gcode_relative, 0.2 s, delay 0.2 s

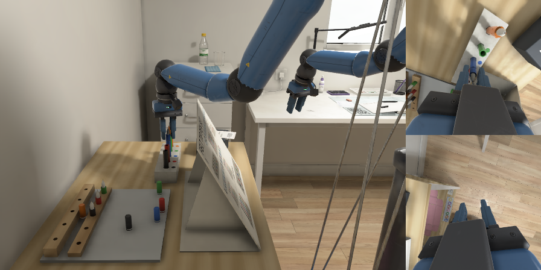R 657 81 952, 30 9 -95, 43 -90 5, 34. L 423 578 922, 0 0 -100, 28 -96 0, 23. Base. Camera -696 461 1345, 94 0 -35, 0 -100 1

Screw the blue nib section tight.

T2 G91 G1 X0.0 Y0.1 Z0.0 A-0.4 B-0.2 C2.0 S7.6
